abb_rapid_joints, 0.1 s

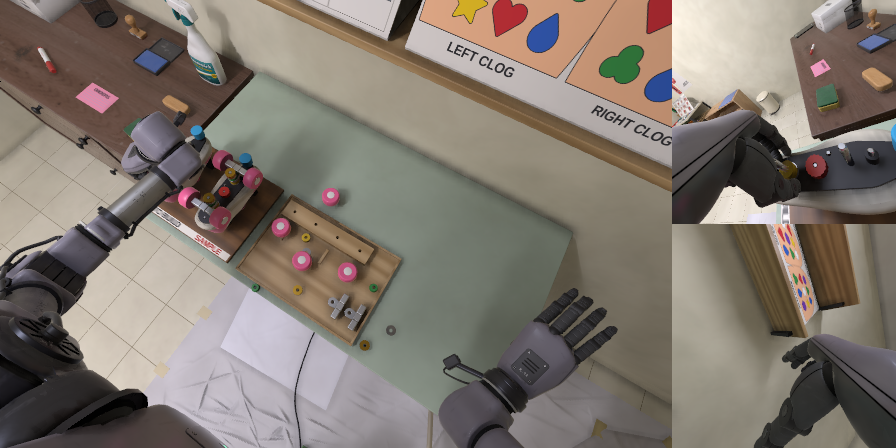R joints -26 0 136 123 21 -151, 444 -255 299, 75 -49 -44, 58 16 80, 96, tips 15 -12 123, 26 105 124, 5 106 125, -16 106 122, -40 102 103. L joints -8 45 92 10 -97 111, 327 633 142, 1 0 -100, 34 -94 0, 32, tips 15 -23 125, 23 -70 125, 5 -70 125, -11 -40 66, -27 -38 59. Torso joints 602. Base. Head 33 69. Camera 207 30 869, 30 20 -93, 54 -84 0
T_ROB_R: MoveAbsJ [-26.4,0.4,136.0,123.4,20.9,-151.0], vmax, fine, tool0;
T_ROB_R: g_MoveTo 96.0;
T_ROB_R: Set_thumb [15.0,-12.0,123.1];
T_ROB_R: Set_index [25.9,105.4,124.4];
T_ROB_R: Set_middle [5.0,106.2,125.3];
T_ROB_R: Set_ring [-16.1,106.2,121.7];
T_ROB_R: Set_little [-39.7,102.0,103.2];
T_ROB_L: MoveAbsJ [-8.0,44.6,92.3,9.8,-97.0,111.3], vmax, fine, tool0;
T_ROB_L: g_MoveTo 31.9;
T_ROB_L: Set_thumb [15.5,-23.1,124.7];
T_ROB_L: Set_index [22.6,-70.1,125.3];
T_ROB_L: Set_middle [5.0,-69.9,125.1];
T_ROB_L: Set_ring [-11.3,-40.1,65.8];
T_ROB_L: Set_little [-27.1,-37.8,59.2];
Set_torso [601.6];
Set_base [0.0,0.0,0.0];
Set_head [32.9,68.8];

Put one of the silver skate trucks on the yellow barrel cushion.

T_ROB_R: Set_ring [-16.1,106.2,121.8];
T_ROB_L: MoveAbsJ [-8.6,46.1,94.0,11.4,-98.2,112.0], vmax, fine, tool0;
T_ROB_L: g_MoveTo 32.0;
T_ROB_L: Set_thumb [15.4,-23.2,124.3];
T_ROB_L: Set_index [22.7,-70.2,125.3];
T_ROB_L: Set_middle [5.0,-70.0,125.0];
T_ROB_L: Set_ring [-11.4,-40.1,65.9];
T_ROB_L: Set_little [-27.4,-38.0,59.1];
Set_base [-0.1,-0.1,0.0];
Set_head [32.8,68.8];
